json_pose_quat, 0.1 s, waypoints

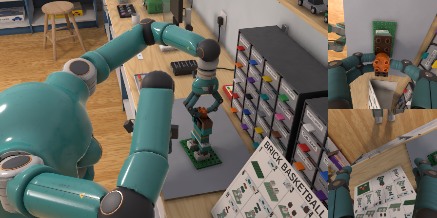R 366 -102 278, 0 1 -100, 9 100 1, 126, tips 0 -75 146, 12 74 147, -12 74 147. L 476 276 180, -3 -3 -100, 91 42 -4, 24, tips 0 21 128, 12 -20 130, -12 -20 130. Base. Camera 446 -827 955, -8 82 -57, 100 9 -1
{"right": {"position": [0.366, -0.102, 0.278], "rotation": [0.000, 0.046, 0.999, 0.004], "gripper": 0.126, "thumb": [0.000, -0.075, 0.146], "index": [0.012, 0.074, 0.147], "middle": [-0.012, 0.074, 0.147]}, "left": {"position": [0.476, 0.276, 0.180], "rotation": [0.005, -0.538, -0.843, 0.020], "gripper": 0.024, "thumb": [0.000, 0.021, 0.128], "index": [0.012, -0.020, 0.130], "middle": [-0.012, -0.020, 0.130]}, "base": [0.000, 0.000, 0.000]}

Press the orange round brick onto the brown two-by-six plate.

{"left": {"gripper": 0.037, "thumb": [0.000, 0.029, 0.129], "index": [0.012, -0.028, 0.131], "middle": [-0.012, -0.028, 0.131]}}
